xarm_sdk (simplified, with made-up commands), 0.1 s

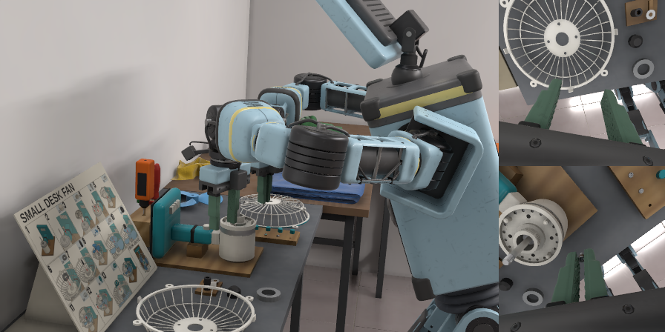R 415 -103 164, 0 0 -100, -49 -87 0, 8. L 433 292 232, 0 0 -100, -43 -90 0, 48. Base. Camera 125 1689 734, 18 -95 -26, -98 -19 5
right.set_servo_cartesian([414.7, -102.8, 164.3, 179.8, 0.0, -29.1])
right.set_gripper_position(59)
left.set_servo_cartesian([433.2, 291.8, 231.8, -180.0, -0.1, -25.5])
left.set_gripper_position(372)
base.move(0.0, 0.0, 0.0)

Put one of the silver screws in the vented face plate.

right.set_servo_cartesian([434.1, -62.0, 171.9, 180.3, 0.0, -38.1])
right.set_gripper_position(0)
left.set_servo_cartesian([433.2, 291.8, 231.8, -180.0, -0.1, -25.6])
base.move(-0.2, 0.0, 0.0)
